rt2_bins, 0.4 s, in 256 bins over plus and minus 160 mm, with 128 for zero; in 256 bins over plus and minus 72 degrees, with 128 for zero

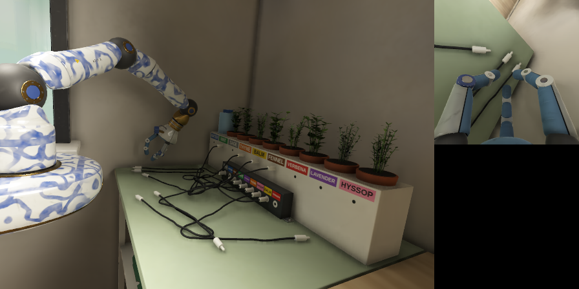R 426 355 77, -51 23 -83, -6 95 30, 26, tips 0 -21 146, 18 11 147, -18 11 146. Base. Camera 214 -677 321, 44 88 -17, 90 -43 8

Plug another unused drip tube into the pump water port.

0 112 132 102 121 124 141 207 128 128 128 128 128 128 128 128 128 128 128 128
